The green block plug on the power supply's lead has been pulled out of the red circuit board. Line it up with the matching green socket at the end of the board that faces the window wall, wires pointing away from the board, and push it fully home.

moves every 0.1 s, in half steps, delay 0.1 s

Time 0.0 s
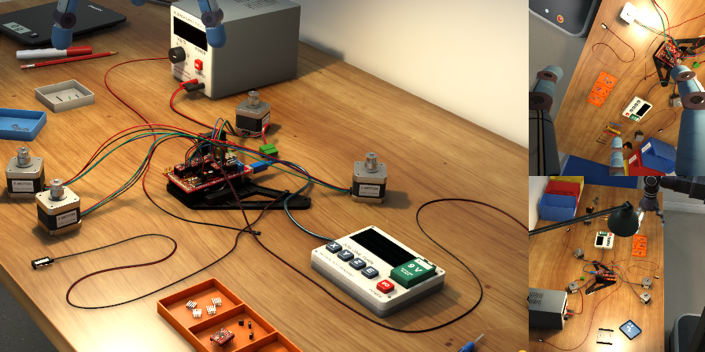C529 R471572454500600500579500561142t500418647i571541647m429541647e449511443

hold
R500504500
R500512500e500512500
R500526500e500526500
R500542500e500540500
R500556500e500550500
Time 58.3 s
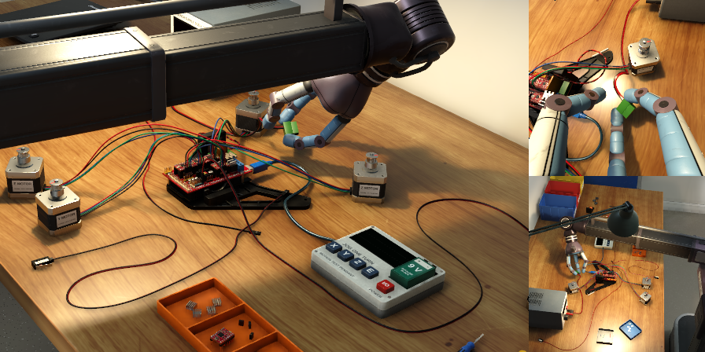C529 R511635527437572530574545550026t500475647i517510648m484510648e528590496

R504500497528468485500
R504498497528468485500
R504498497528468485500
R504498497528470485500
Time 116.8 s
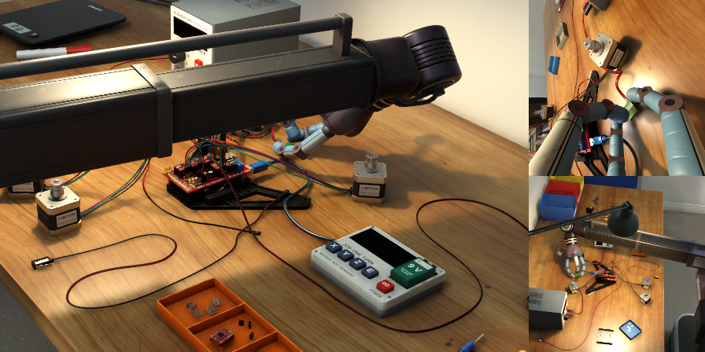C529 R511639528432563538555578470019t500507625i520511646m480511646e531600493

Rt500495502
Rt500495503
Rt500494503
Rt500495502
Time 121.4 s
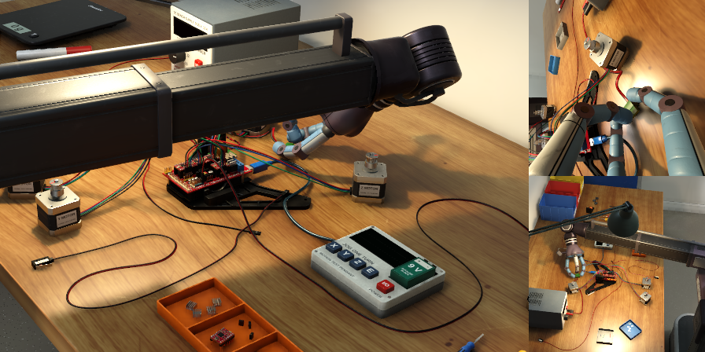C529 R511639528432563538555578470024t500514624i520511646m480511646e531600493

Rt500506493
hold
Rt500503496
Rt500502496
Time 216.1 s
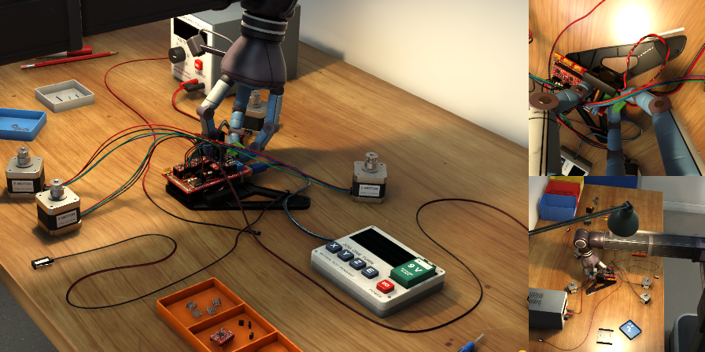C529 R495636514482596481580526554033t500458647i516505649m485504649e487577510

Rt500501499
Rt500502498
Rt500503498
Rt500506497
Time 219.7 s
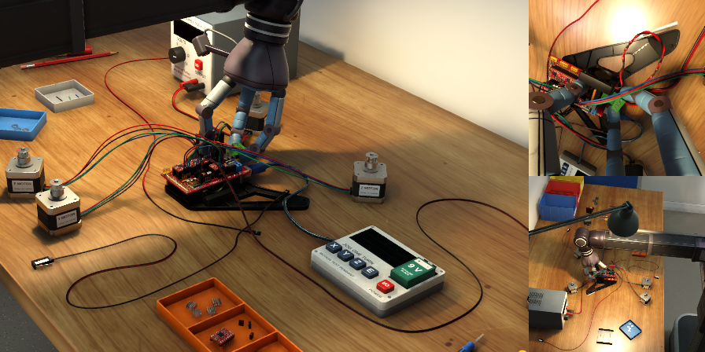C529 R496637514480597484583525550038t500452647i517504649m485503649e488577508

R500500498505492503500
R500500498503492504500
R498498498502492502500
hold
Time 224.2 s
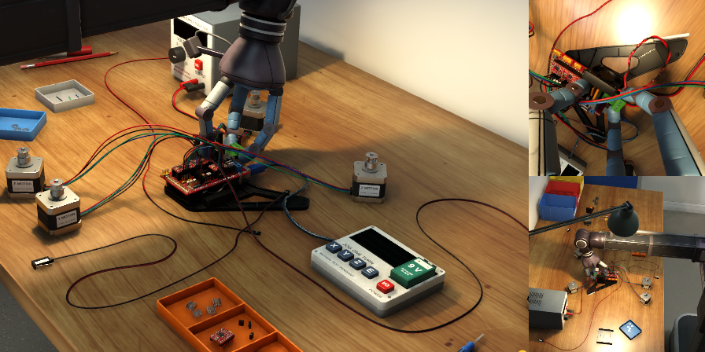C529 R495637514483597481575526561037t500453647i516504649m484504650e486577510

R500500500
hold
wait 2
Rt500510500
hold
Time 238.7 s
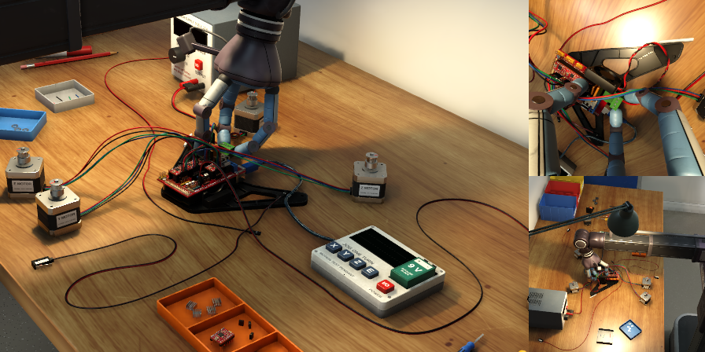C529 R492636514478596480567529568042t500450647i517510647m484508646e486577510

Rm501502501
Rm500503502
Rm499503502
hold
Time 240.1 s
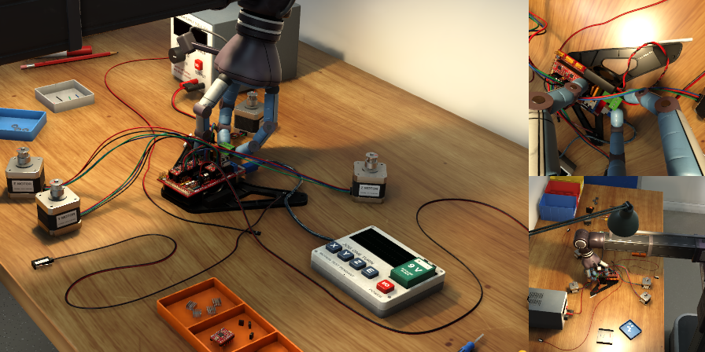C529 R492636515478596480567529568043t500450647i517510647m483510647e486577510

Ri489494498m511493498
Ri488493497m511493498
R500500498t500504499i485492494m514492494
Rt500506499m514492494
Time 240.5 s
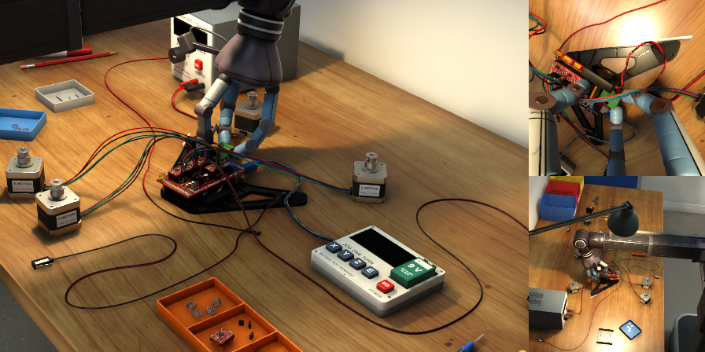C529 R492636515478596481567529569036t500454647i514507648m486507649e486577511

Rt500510498
Rt500513497i489494494
Rt500516496i489494495
hold
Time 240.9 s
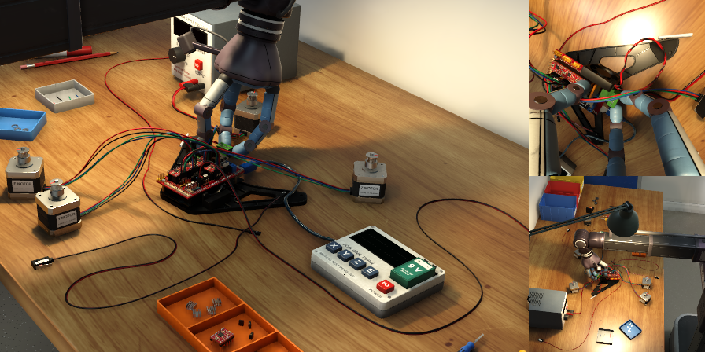C529 R492636514478596480567529568031t500456646i512506648m487506649e487577510

hold
Rt500498502
Rt500497503
Rt500497504
Rt500501503
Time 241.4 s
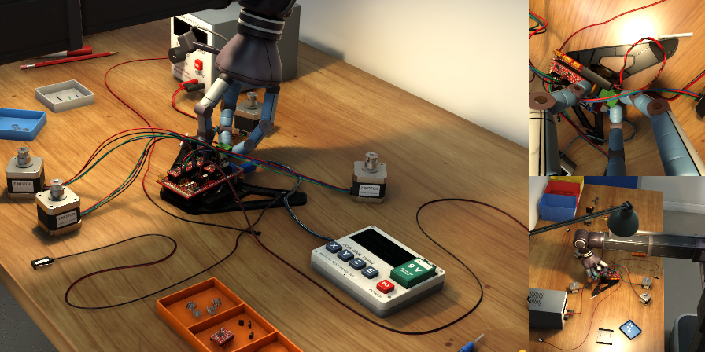C529 R492636515478595480567530568032t500455647i512505649m488505648e487577511

Rt500506501m509495496
Rt500512498i489495495m508494496
hold
hold
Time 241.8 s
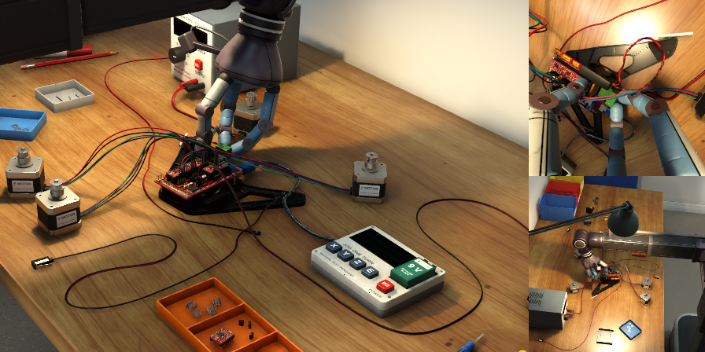C529 R492636514478595480567530568031t500452649i511505648m491505648e487577511

Rt500499499
Rt500484498
Rt500477497
Rt500474496m509496496
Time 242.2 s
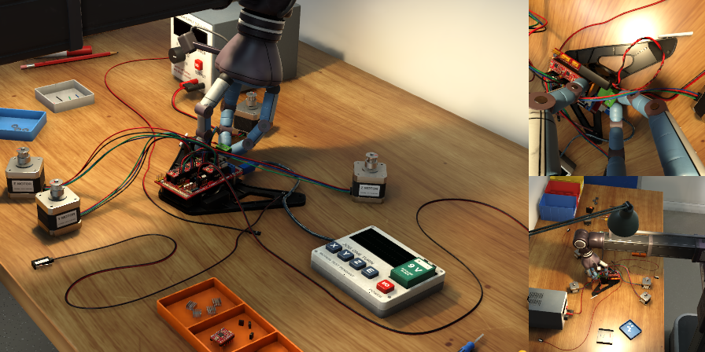C529 R492636515478595480567530568032t500449648i510503648m490504648e487577511

Rt500497500i489497495
Rt500510502i488496495
Rt500515503
hold
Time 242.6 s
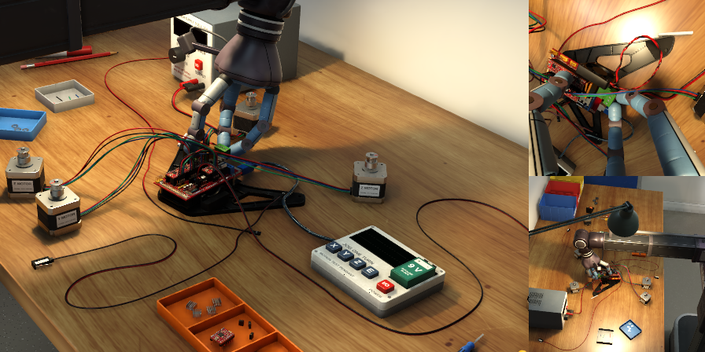C529 R492636515478596480567529569041t500434646i510502648m490503648e486577510

hold
hold
hold
R498500500498494498500
R498500500498490498500
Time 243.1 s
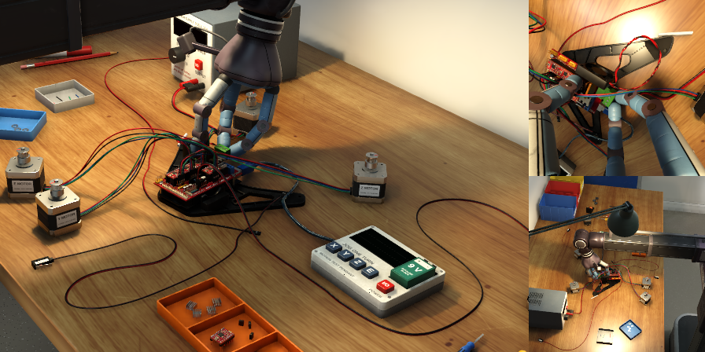C529 R492636515478596480567529569035t500442648i509501648m490503648e486577510

hold
hold
R500500500
hold
hold
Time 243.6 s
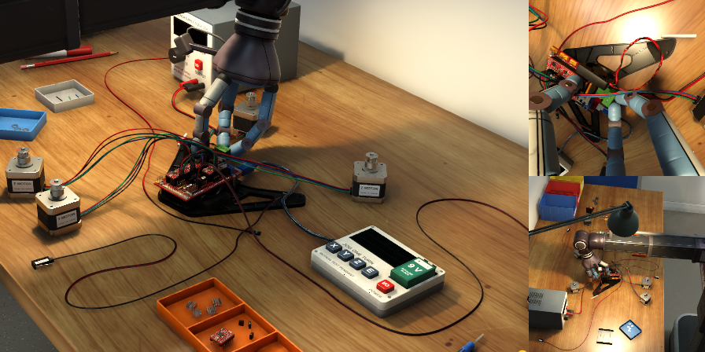C529 R492636515480596479564529571035t500442648i508501648m490502648e485577512

hold
R500504500
R500506500
hold
Rt500501500m508497496
Rm509496496
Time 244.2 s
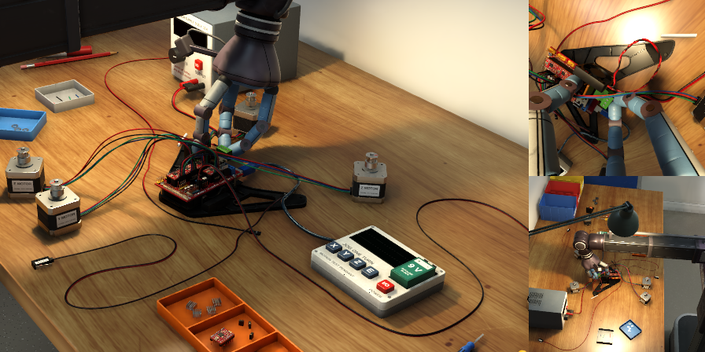C529 R492637515480596478564529571031t500442648i506500647m492501647e486578512

Ri493498496m510495495
hold
Rt500502500m510494495
Rt500503499m511494494
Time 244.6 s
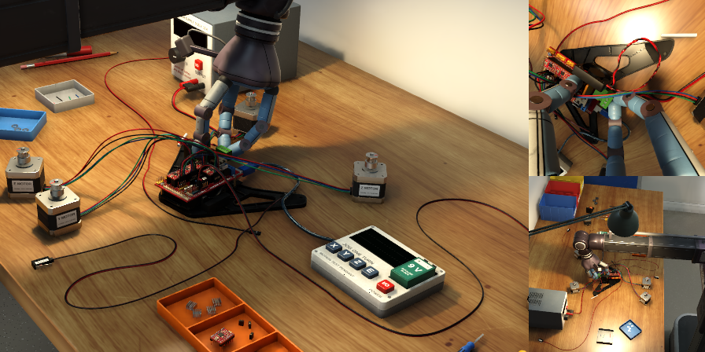C529 R492637515480596478564529571031t500443648i506500647m493501647e486578512

hold
hold
hold
R498500498502500498500
hold
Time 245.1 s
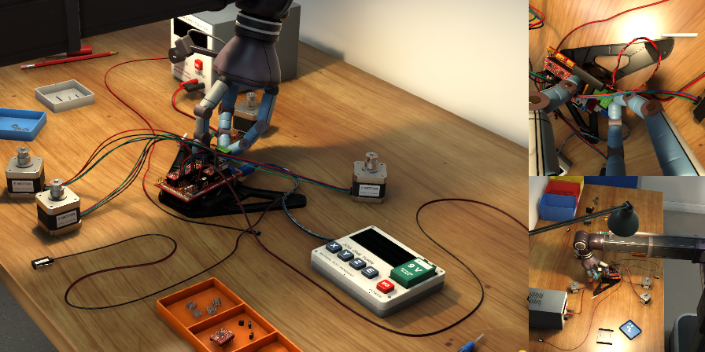C529 R492637515480596479564529571030t500443647i507499647m494500647e485578512

R498500498502500498500
R498500500502500498500t500501501
Rt500501502
Rt500502503
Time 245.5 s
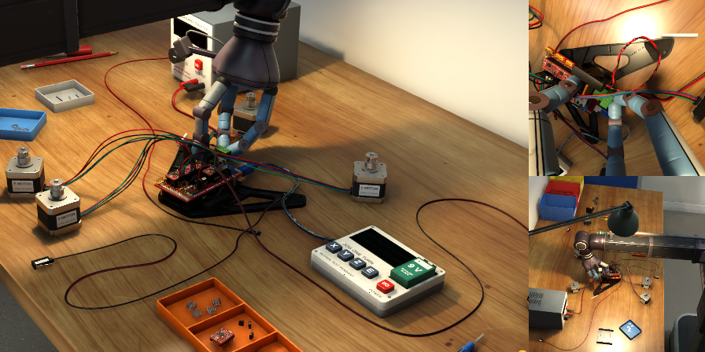C529 R492637515481596479564528571031t500443647i507499647m494500647e485578511

R500500498t500503502i490497495
Rt500520499i489496495m511494494
Rt500527497i488495494
Rt500530496
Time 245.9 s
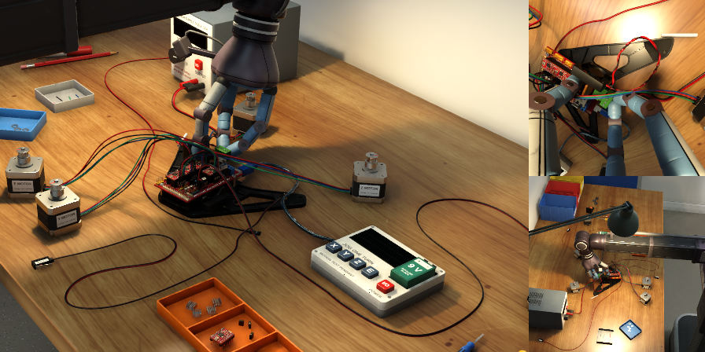C529 R492637515482596480564528572030t500444649i507499647m494500647e484578511

Rt500532495
Rt500533493
Rt500533492i488491492
R502502502t500533492
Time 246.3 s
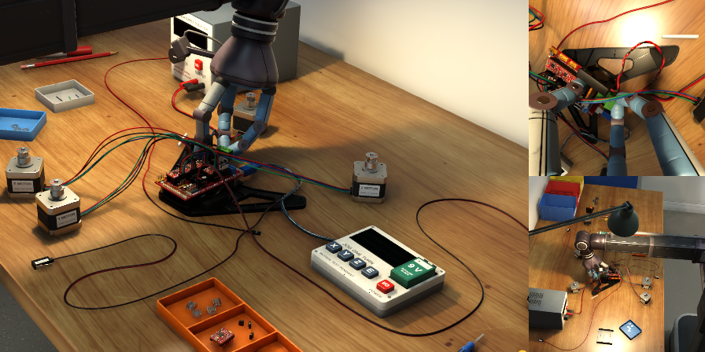C529 R492637514482596480564527572026t500451649i507503648m495505648e484578511

hold
hold
hold
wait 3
R504502501500506500500
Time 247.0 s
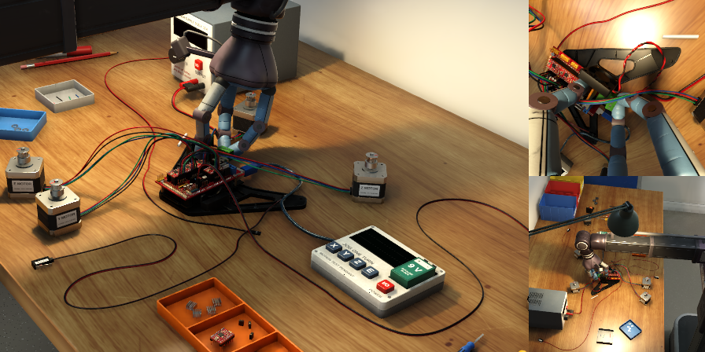C529 R492637514482596480564527572026t500453649i507505648m495506648e484578511

R506502499500510500500
R508502497500516500500
R508502497498516500500
hold
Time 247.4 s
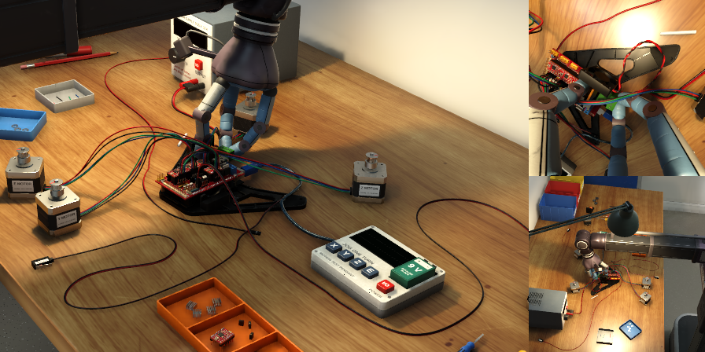C529 R492637514480596481568527568026t500453649i507505649m495506648e485578510

hold
R504500499
hold
hold
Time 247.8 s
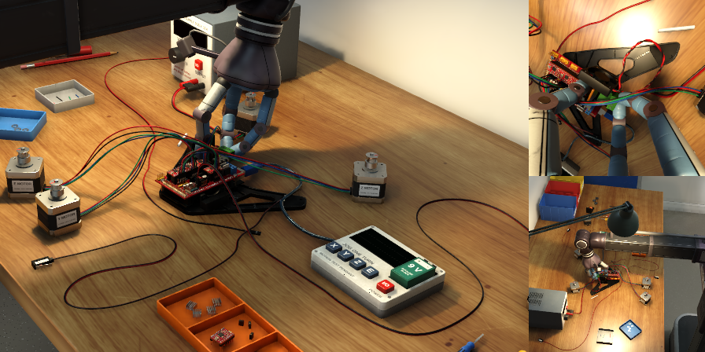C529 R492637514480596481570528566026t500454649i508505649m496507648e486578510

hold
hold
R504498499
hold
hold
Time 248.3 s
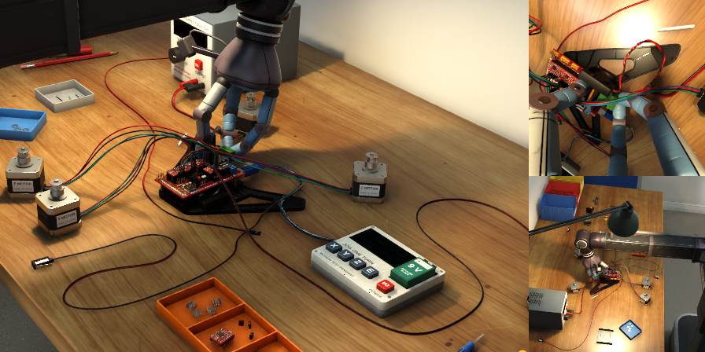C529 R493637514480596481570528565026t500454649i508506649m496507648e486578509

R502498500
hold
hold
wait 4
Rt500485499i508505500m492505500
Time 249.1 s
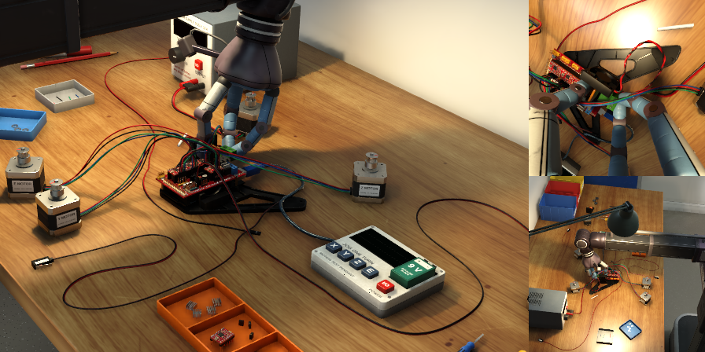C529 R493637514480596482570527566026t500455649i508506649m495507649e486577509

Rt500476497
Rt500475496i508505500m492505500
Rt500490498i509506500m491505500
Rt500507501i505503501m494503501
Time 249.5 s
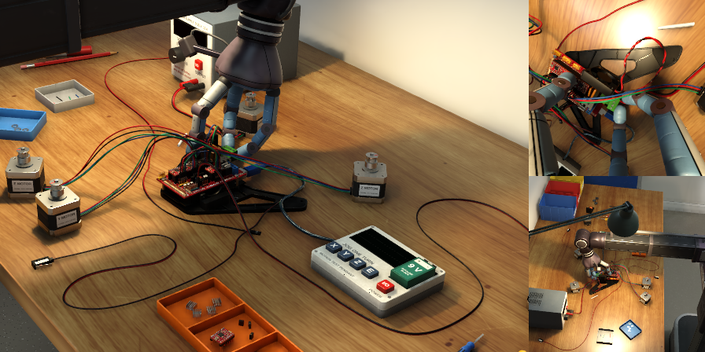C529 R493637514480596481571528565051t500432646i514510648m488512648e486578509

Rt500514502i502501501m496500501
Rt500514501i501499500m498498500
Rt500510500i500499499m499497499
Ri501499498m499498498
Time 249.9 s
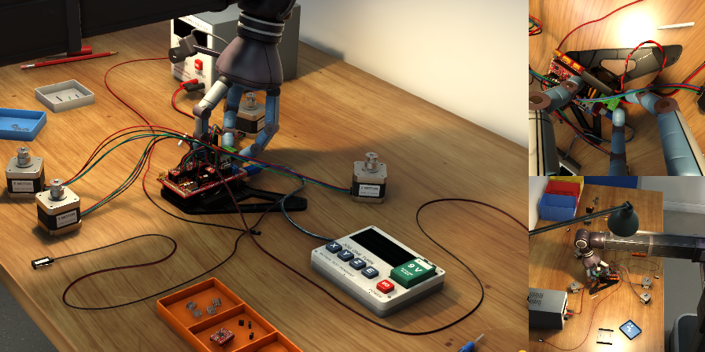C529 R493637514480596481571528565047t500446647i517511648m483512649e486578509

Rt500503500
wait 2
Rt500501499
R500496500
R500492500
R500490500
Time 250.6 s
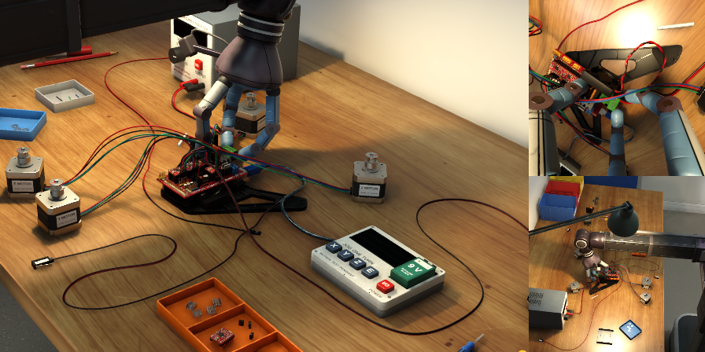C529 R493637514480596481571528565044t500451647i518511647m483511647e486577509

hold
hold
hold
R500500500502500500500
R500502498504494497500
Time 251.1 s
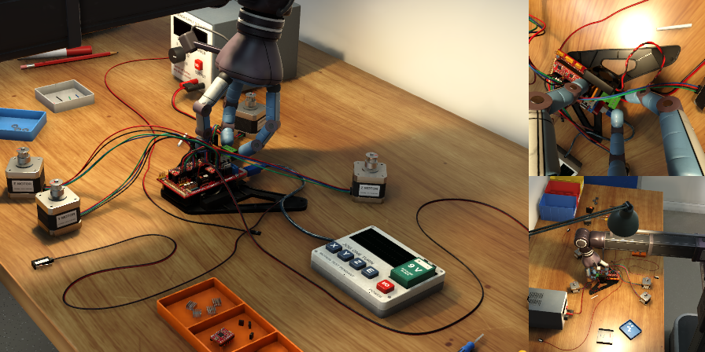C529 R493635514480596481571528565044t500451646i518511647m483511647e486576510

R499504496507488493500
R499504496
hold
hold
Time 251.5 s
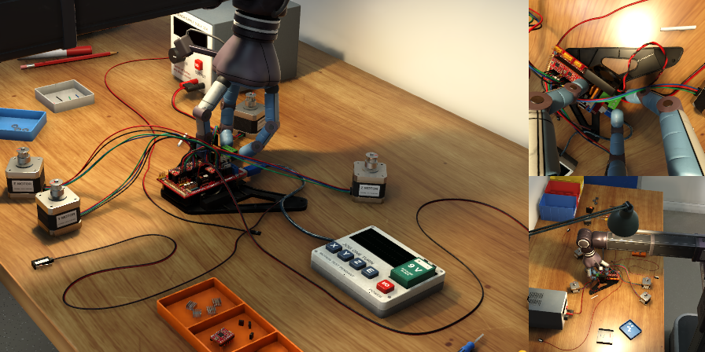C529 R493636513483597483568524569044t500451646i518511647m482511647e484576508

hold
R500502498
R500504498
hold
R500504500
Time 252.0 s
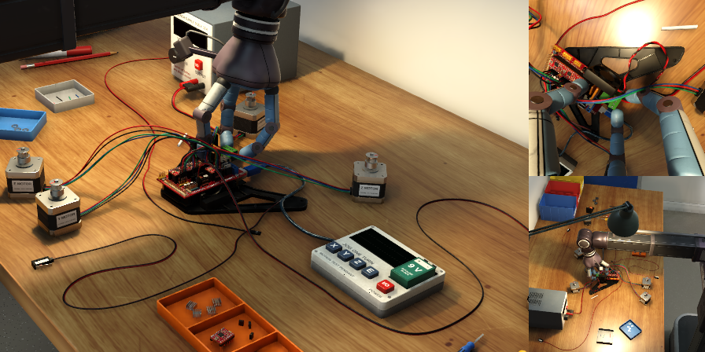C529 R493636513484597483568524569044t500451646i518511647m482511647e484577508

hold
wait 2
Rt500504500i495497500m504497500
Rt500506500
hold
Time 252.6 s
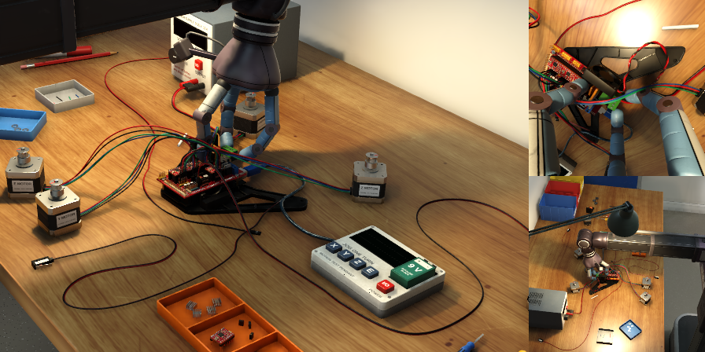C529 R493637513484597483568524569043t500451646i517510647m483510647e484577508

Rt500508501
R500500500t500511501m504497499
Rt500514500i498497499m505496498
Rt500516499i497496499m506494497
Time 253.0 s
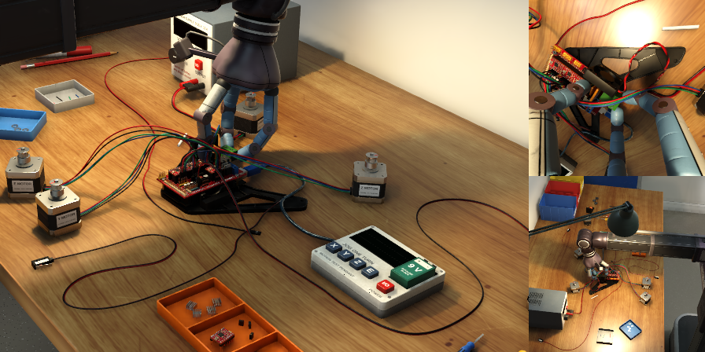C529 R493637513483597482568524569037t500455648i514509647m485510648e484577508

Rt500517497i497494498m507492495
R500502502504498497500t500518495i496493497m508490494
hold
hold
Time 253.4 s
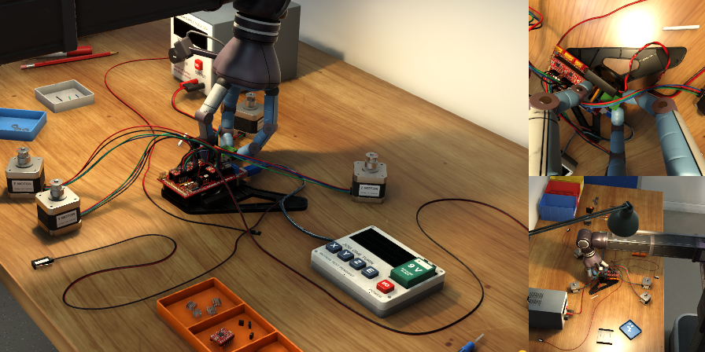C529 R493637513483597482568525569034t500458647i514509647m486509647e484577508

Rt500498499i498498499m501497499
Rt500497499m501496499
R500500500t500497500i496497498m502495499
Rm503494499
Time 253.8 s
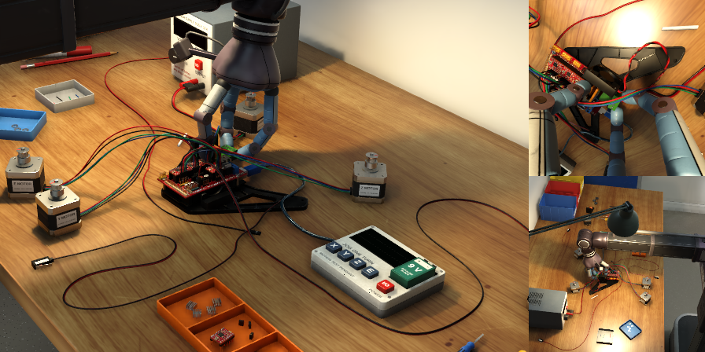C529 R493637513484597483567523570036t500454646i514507647m485508647e484577508

Rt500503501i495498498m504495498
Rt500507501m506496498
hold
Rt500504499i500501500m502501499
Rt500506498m503501498
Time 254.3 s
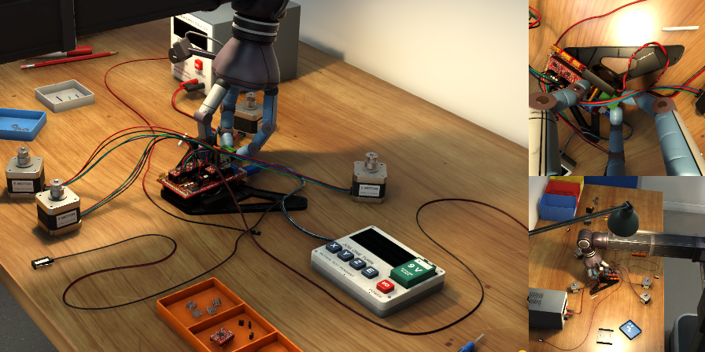C529 R493637513484597483567524570035t500455648i513508647m486507648e484577508

Rt500508497m503501497
Rt500509497m504500497
Rt500509498i498498500m504498497
Rt500508499i497496499m505495498
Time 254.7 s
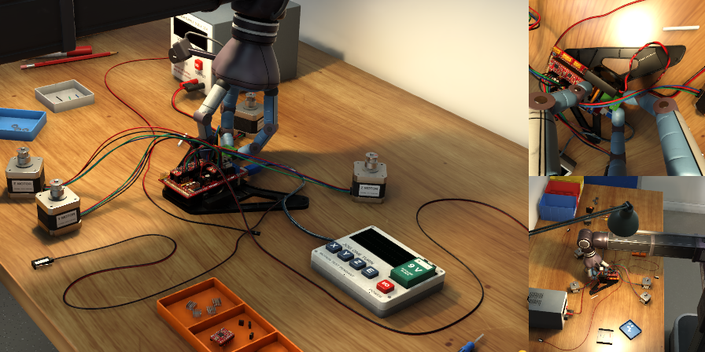C529 R493637513484597483567523570035t500458645i514510647m486511646e484577507

Rt500501501i498497500m502496501
Rt500509502i492493499m506491501
Rt500514502i491491499m505490500
Rt500517501i491491498m505489500
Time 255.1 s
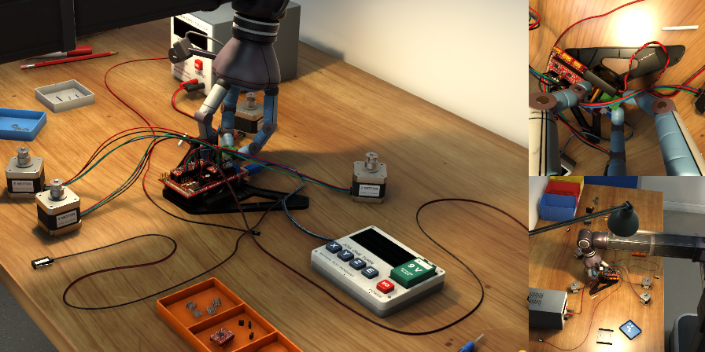C529 R493636513484597483567524570034t500457648i514509649m486509649e484577508

Rt500522498i488488494m509486495
Rt500526494i486485490m511485493
Rt500528492i487485491m511485493
hold
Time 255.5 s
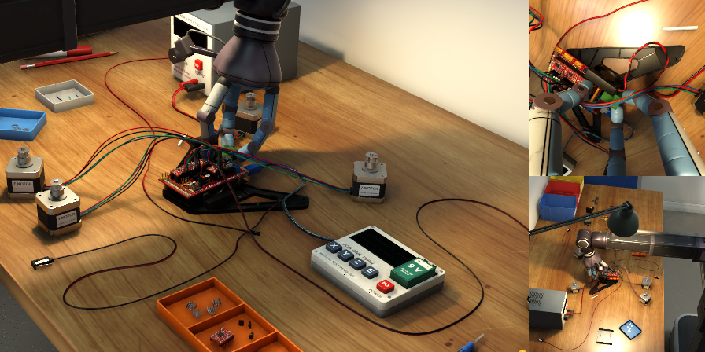C529 R493636513483597482567525570033t500458649i513509649m486508650e485577509

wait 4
R500500498
R500498498
hold
hold
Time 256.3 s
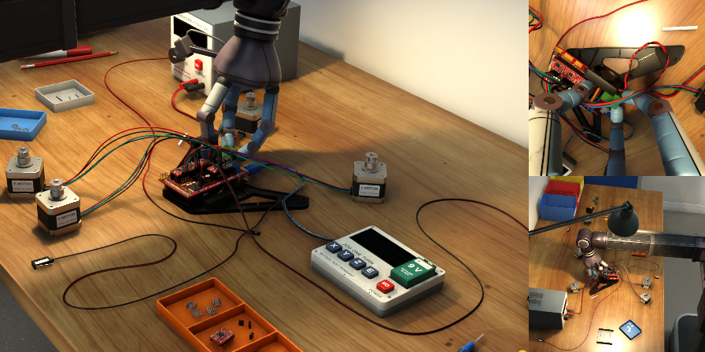C529 R493636513483597483567524570033t500458649i513509649m486508650e484577508

hold
hold
R500500500
R500498500
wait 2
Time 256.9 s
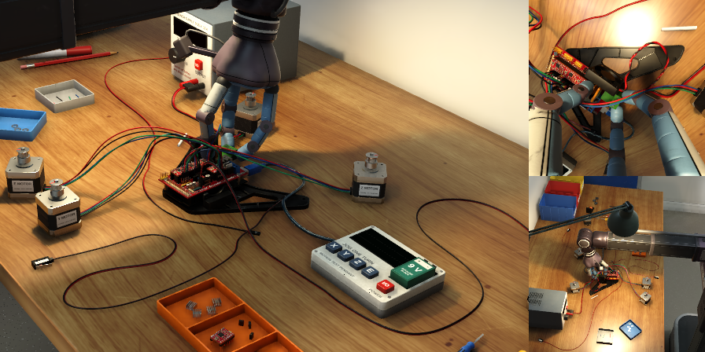C529 R493636513484597483567523570033t500459649i513509649m486508650e484576508

hold
hold
R500498500
hold
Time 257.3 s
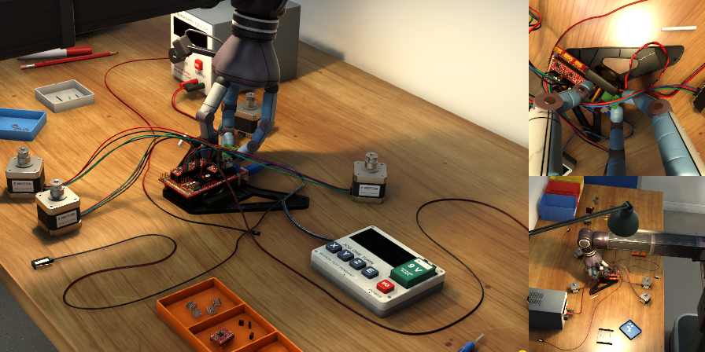C529 R493636513484597484567523570032t500459649i513509649m486508650e483576507

hold
hold
Rt500510496i495496497m506497496
Rt500514494i493494495m511494494
Rt500515494
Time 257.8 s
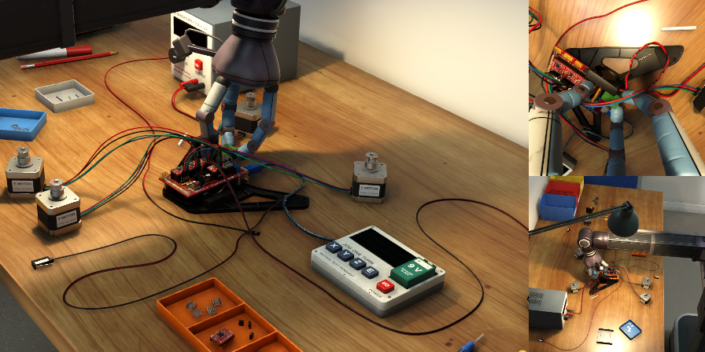C529 R493636513484597484568522570033t500459649i513509649m486509650e483576507

Rt500519493m509492495
Rt500524492
Rt500528491m508492495
Rt500530490
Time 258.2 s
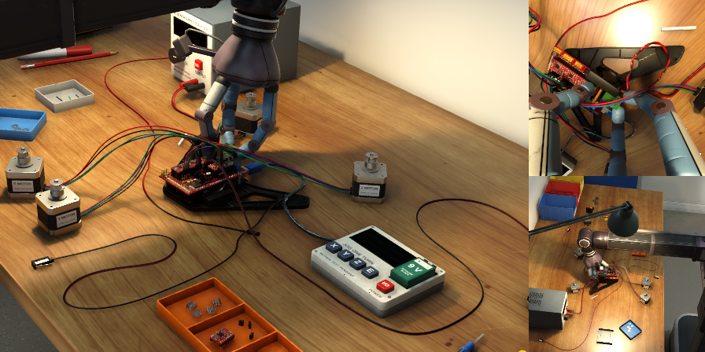C529 R493636513484597484568523570033t500461647i514511649m486511650e483576507

R500500500
hold
Rt500503500
Rt500504500
